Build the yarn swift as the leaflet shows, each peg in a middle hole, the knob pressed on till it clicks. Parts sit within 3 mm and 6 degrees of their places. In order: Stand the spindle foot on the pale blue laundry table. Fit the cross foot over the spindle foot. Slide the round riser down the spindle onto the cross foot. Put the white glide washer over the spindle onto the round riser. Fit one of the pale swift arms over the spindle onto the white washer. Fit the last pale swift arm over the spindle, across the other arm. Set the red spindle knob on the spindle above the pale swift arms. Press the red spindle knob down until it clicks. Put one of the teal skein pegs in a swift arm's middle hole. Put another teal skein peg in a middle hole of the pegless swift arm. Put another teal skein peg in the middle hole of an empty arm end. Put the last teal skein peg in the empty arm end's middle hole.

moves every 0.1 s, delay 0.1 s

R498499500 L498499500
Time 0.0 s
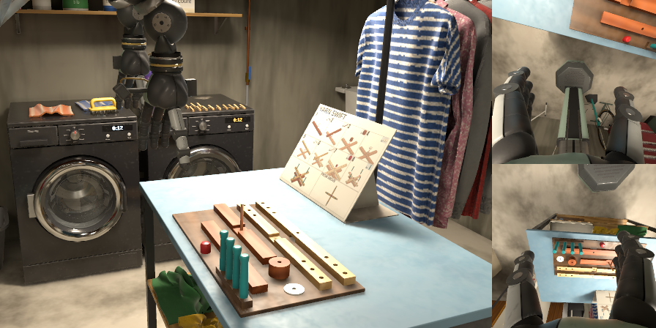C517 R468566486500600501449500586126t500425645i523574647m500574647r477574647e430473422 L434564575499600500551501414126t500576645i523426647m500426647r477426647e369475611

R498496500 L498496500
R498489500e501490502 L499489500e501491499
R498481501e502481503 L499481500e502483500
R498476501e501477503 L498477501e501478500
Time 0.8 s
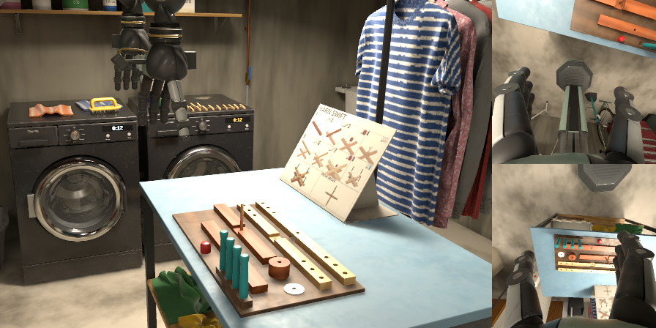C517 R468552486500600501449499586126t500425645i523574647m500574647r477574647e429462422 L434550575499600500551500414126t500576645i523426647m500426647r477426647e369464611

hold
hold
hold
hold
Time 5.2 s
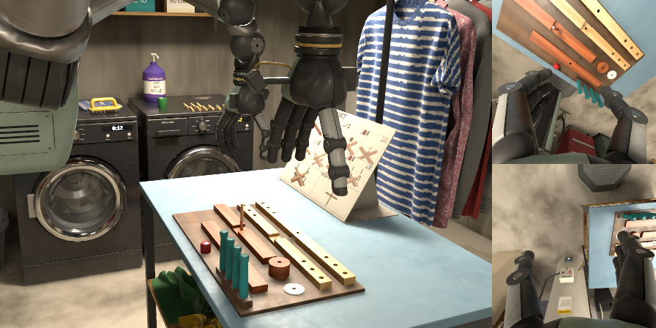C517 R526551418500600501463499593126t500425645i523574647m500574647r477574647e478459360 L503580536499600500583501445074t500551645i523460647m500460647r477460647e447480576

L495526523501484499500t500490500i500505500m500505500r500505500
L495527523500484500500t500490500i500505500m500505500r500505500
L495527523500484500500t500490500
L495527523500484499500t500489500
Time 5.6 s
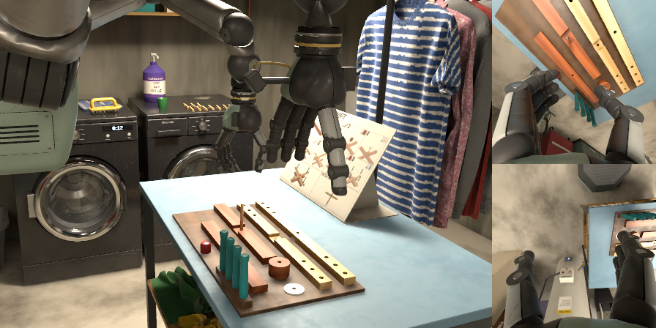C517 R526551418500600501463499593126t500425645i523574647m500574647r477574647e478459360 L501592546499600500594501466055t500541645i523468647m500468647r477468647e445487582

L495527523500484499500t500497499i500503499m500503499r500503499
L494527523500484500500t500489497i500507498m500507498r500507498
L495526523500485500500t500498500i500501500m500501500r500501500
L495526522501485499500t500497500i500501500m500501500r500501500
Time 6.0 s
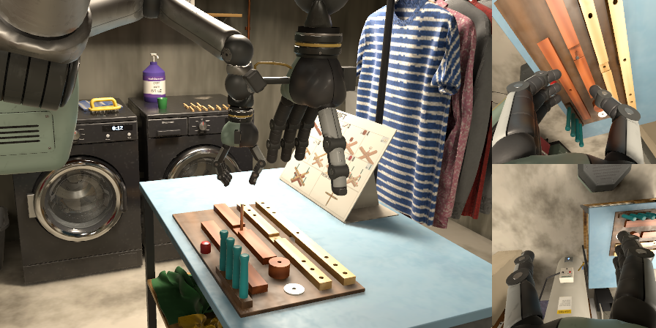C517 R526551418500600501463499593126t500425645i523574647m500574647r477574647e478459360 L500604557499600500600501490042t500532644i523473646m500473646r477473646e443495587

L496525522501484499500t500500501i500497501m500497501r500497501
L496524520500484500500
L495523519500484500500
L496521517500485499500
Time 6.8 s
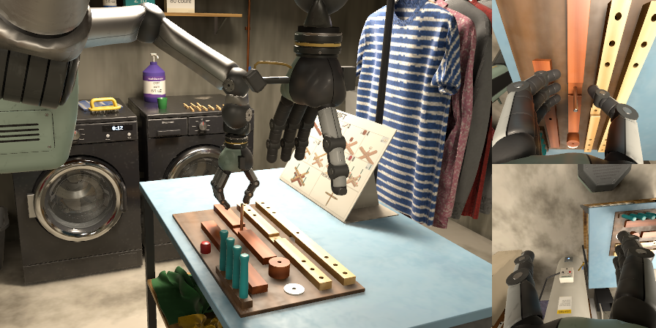C517 R525551418500600501463499593126t500425645i523574647m500574647r477574647e478459360 L498625573499600500594501534043t500531645i523471647m500471647r477471647e439511592

L497516510
L498509505
hold
hold
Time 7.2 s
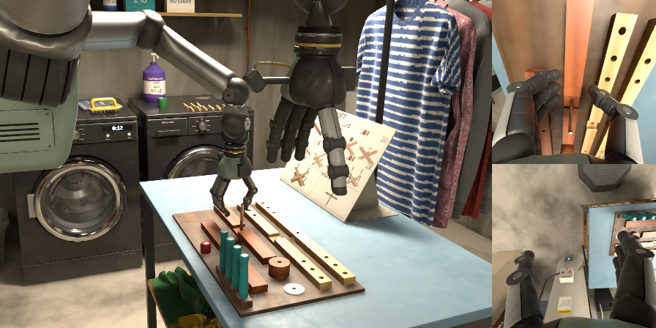C517 R526551418500600501463499593126t500425645i523574647m500574647r477574647e479458360 L497630577500600500593500537043t500531645i523471647m500471647r477471647e438515593

L499499499
hold
hold
hold
L499499499
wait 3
L499505497
L499511495500501501500
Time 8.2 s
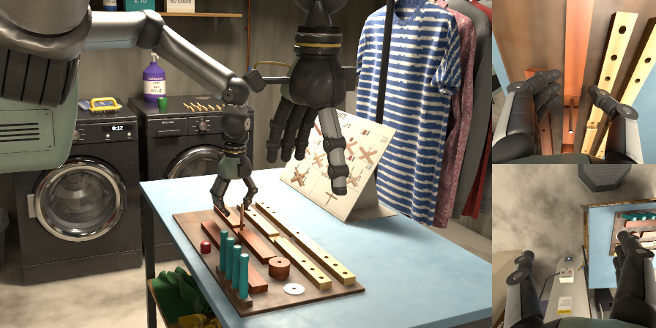C517 R526551418500600501463499593126t500425645i523574647m500574647r477574647e479458360 L497630576500600500593500537043t500531645i523471647m500471647r477471647e438515593

L499516496
L500517497
L499513499
L499508500
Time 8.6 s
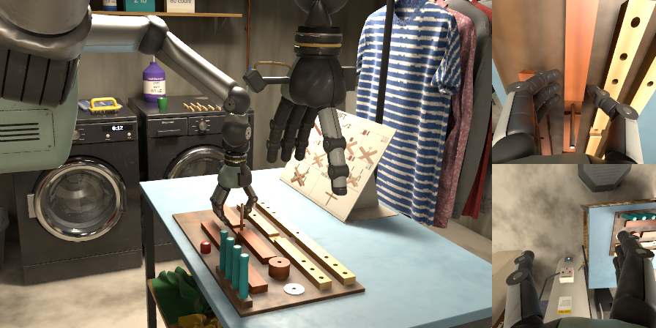C517 R526551418500600501463499593126t500425645i523574647m500574647r477574647e479458360 L497637575499600500593501537043t500531645i523471647m500471647r477471647e441519591

L499503500
hold
hold
hold
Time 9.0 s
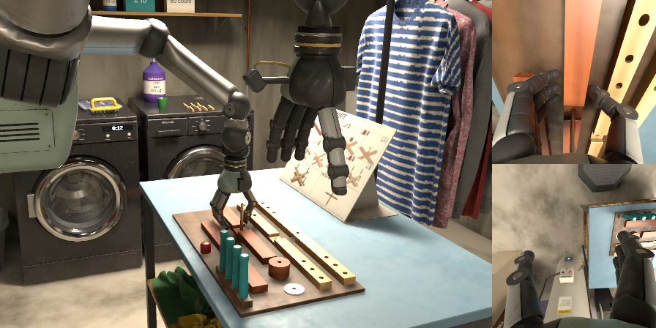C517 R526551418500600501463499593126t500425645i523574647m500574647r477574647e479458360 L497639575499600500593501537043t500531645i523471647m500471647r477471647e441521591

Lt500497500i500504500m500504500r500504500
Lt500495500i500505500m500505500r500505500
Li500505500m500505500r500505500
Lt500495500i500505500m500505500r500505500
Lt500501500i500505500m500505500r500505500
Lt500501500i500501500m500502500r500505500
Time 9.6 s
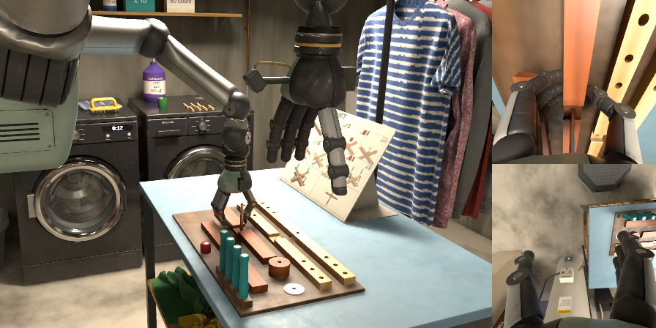C517 R526551418500600501463499593126t500425645i523574647m500574647r477574647e479458360 L497639575499600500593501537034t500528645i523477647m500477647r477477647e441520591

Lt500490498i500504499m500504499r500504499
Lt500479493i500508497m500508497r500508497
Lt500471489i500513496m500512496r500512496
Lm500513496r500513496
L499494500i500514495m500514495r500514495
L498485500
L494477506500499500500
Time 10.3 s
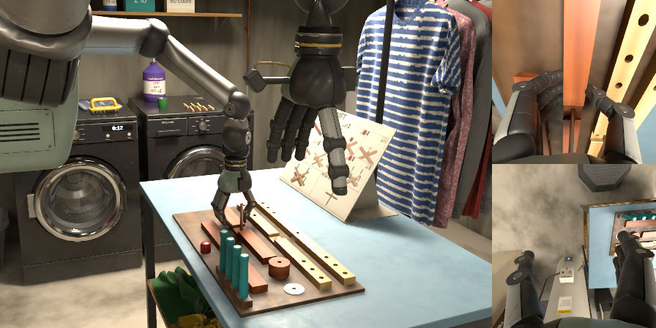C517 R526551418500600501463499593126t500425645i523574647m500574647r477574647e479458360 L497638575499600500593501537030t500526644i523478646m500478646r477478647e441520591

L487472516499497500500
L486476519499493500500
L489486514500487500500
L492494509500483500500
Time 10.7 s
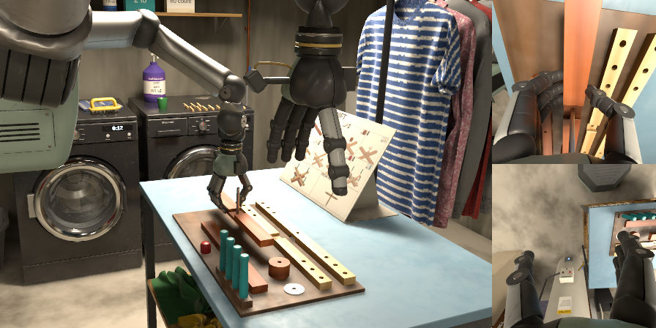C517 R525551418500600501463499593126t500425645i523574647m500574647r477574647e479458360 L494628580499600500591501542030t500526645i523478646m500478646r477478647e434515595

L493496508500482500500
L493496509500482500500
L492497509499482500500
L492497510499481499500e491499504
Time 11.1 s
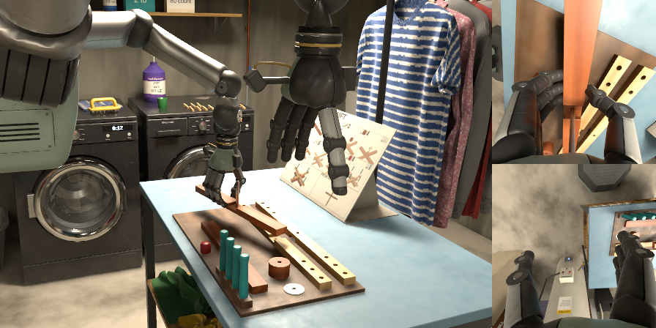C517 R526551418500600501463499593126t500425645i523574647m500574647r477574647e479458360 L491627585499600500577501564030t500526645i523478646m500478646r477478647e430515598

L491497511500481499500
L491496511500482500500
L490497512500482500500
L490498512500482500500
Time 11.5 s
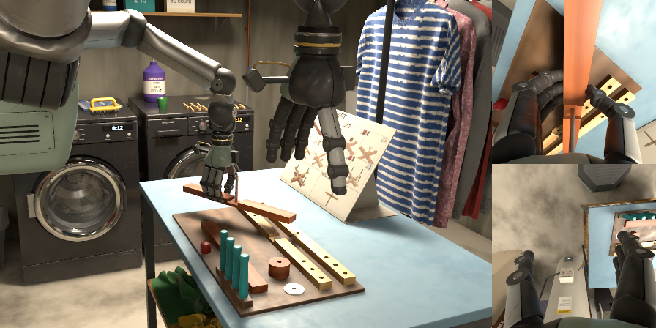C517 R525551418501600501463499593126t500425645i523574647m500574647r477574647e478459361 L488626590499600500555501583030t500526645i523478646m500478646r477478647e425515600

L490498512500481499500
L490498513500481499500
L489498513500482500500
L489498514500482500500
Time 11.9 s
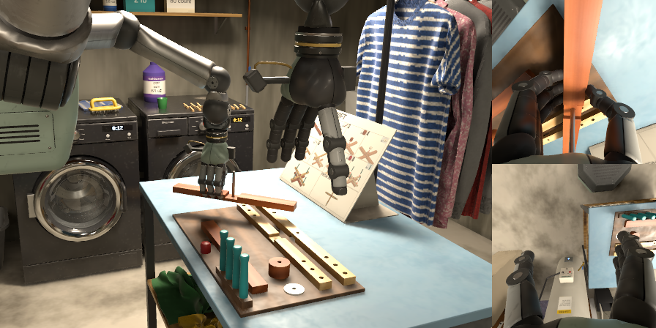C517 R526551418500600501463499593126t500425645i523574647m500574647r477574647e478459361 L484626595500600499530501596030t500526645i523478646m500478646r477478647e420516602

L489499514500482500500
L489499514500482499500
L489498514500481499500
L489498513500482500500
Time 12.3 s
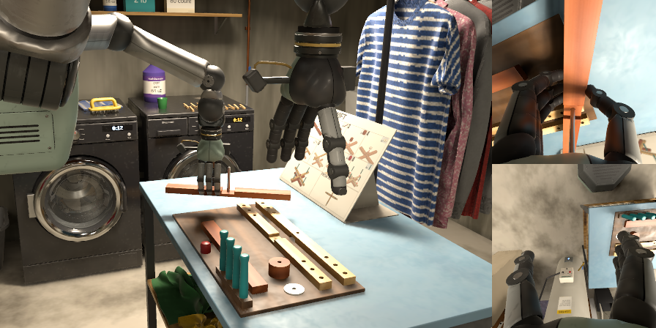C517 R526551418500600501463499593126t500425645i523574647m500574647r477574647e478459361 L479626602500600499502501600030t500526645i523478646m500478646r477478647e415518603

L488498513500482500500e493499502
L489499513500482499500
L490499514500482499500
L489499513500482500500
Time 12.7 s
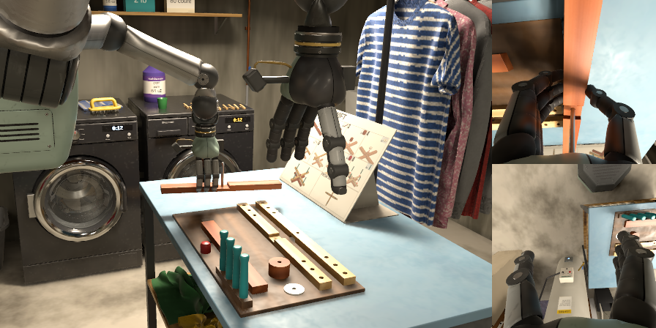C517 R525551418500600501463500593126t500425645i523574647m500574647r477574647e479458361 L475625608500600499474501597030t500526645i523478646m500478646r477478647e410518604

L490499512500481500500
L490500512501481500500
L491500510501482500500
L492500510500482499500
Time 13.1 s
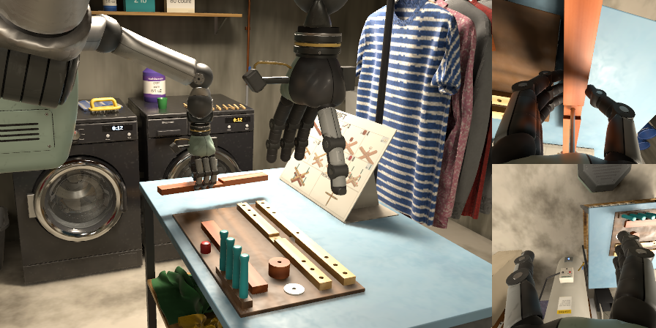C517 R525551418500600501463500593126t500425645i523574647m500574647r477574647e479459361 L471626615500600499447501585030t500526645i523478646m500478646r477478647e407519605

L492500510500482499500
L492501509500482500500
L492501508501482500500
L493502508501481499500
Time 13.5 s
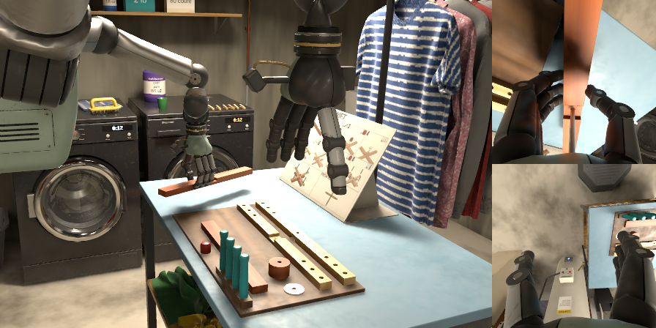C517 R525551418500600501463500593126t500425645i523574647m500574647r477574647e479459361 L468627619500600499426501567030t500526645i523478646m500478646r477478647e404520605

L493502508500481499500
L491506511500485500500
L487514516501489500500i500513497m500514496r500515495
L488520515501494500500e505507500
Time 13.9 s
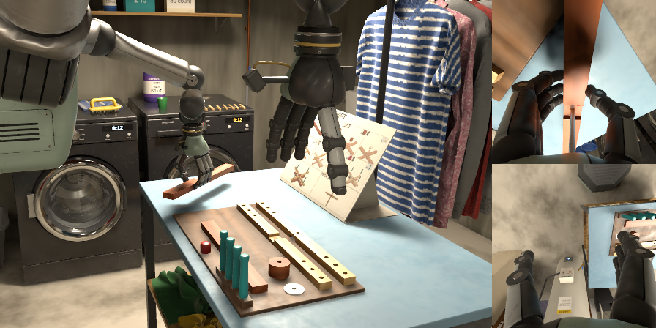C517 R525551418501600501463500593126t500425645i523574647m500574647r477574647e479459361 L464630625500600499410501544030t500526645i523478646m500478646r477478647e402523605

L491523510e508506499
L497520505
L497515501
L499508499
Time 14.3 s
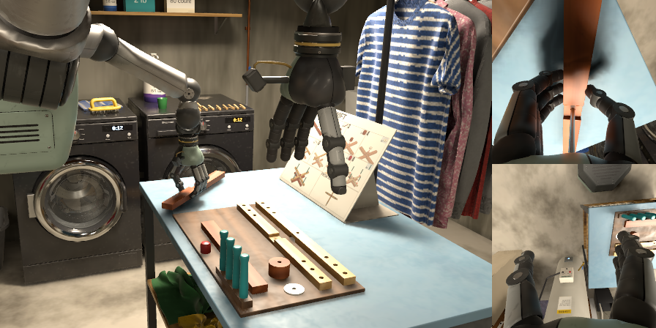C517 R525551418501600501463500593126t500425645i523574647m500574647r477574647e478459361 L461639629500600499408500540030t500526644i523478647m500478646r477478647e404525605

hold
hold
hold
L500499499500499500500
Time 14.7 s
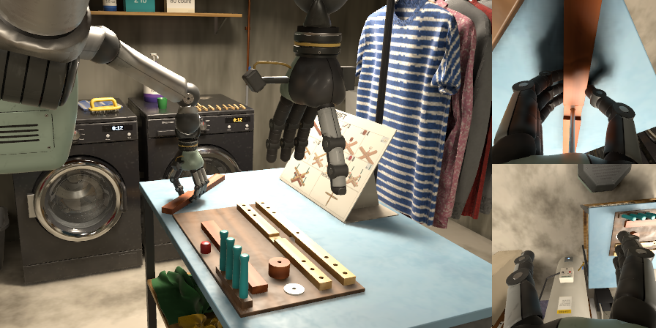C517 R525551418501600501463500593126t500425645i523574647m500574647r477574647e478459361 L461641629500600500408500540030t500526644i523478647m500478646r477478647e405526605

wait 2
L499500499t500486496i500507498m500507498r500508498
Lt500501500i500501500m500501500r500501500
Li500499500m500499500r500499500
hold
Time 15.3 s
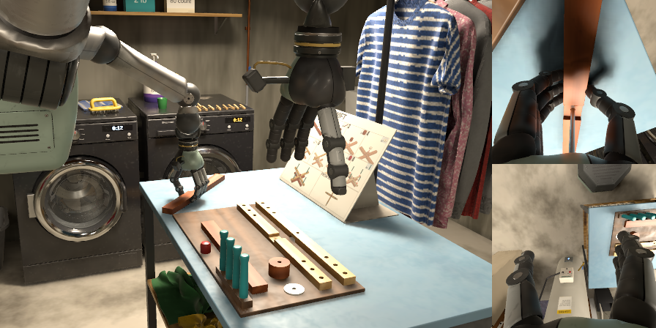C517 R525551418501600501463500593126t500425645i523574647m500574647r477574647e478459361 L462641629501600499408501539033t500527645i523477647m500477647r477477647e405526605

Lt500500499i500499500m500499500r500499500
Lt500501500i500499500m500499500r500499500
Lt500504500i500495500m500495500r500495500
Lt500505501i500494500m500494500r500493500
Lt500504500i500495500m500495500r500495500
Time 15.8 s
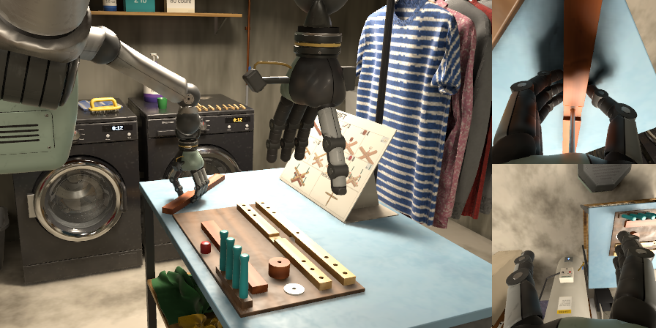C517 R525551418500600501463500593126t500425645i523574647m500574647r477574647e478459361 L461642629500600500408500540036t500529645i523475647m500475647r477475647e405526605

Lt500501500i500498500m500498500
L500493498
L500484497
L503479489500499500500
